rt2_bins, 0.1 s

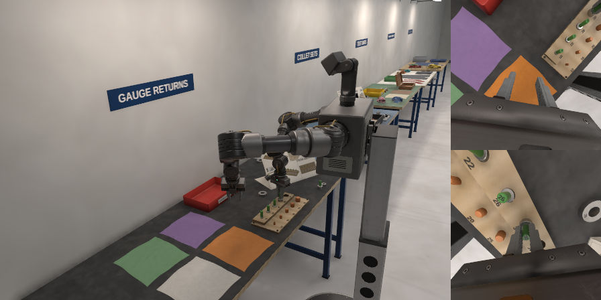R 399 -131 68, 0 0 -100, 91 -41 0, 14. L 503 233 213, 12 -33 -94, -94 -35 0, 42. Base. Camera -165 1491 985, 46 -82 -34, -88 -47 -5

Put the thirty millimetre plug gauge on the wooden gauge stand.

0 128 128 126 128 128 128 235 128 128 128 128 128 128 157 128 128 128
